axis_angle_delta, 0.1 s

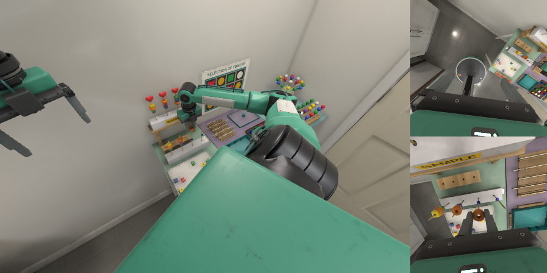R 500 -480 195, 1 0 -100, -36 -93 0, 27. L 498 -58 526, 0 0 -100, 0 -100 0, 110. Camera 102 -66 775, 39 -53 -75, -80 -59 0

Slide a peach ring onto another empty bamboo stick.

right position: 0.0 0.0 -2.0; gripper: 2.6
left position: -0.1 0.0 0.0; rotation: -0.62 -0.71 -0.34 0.1
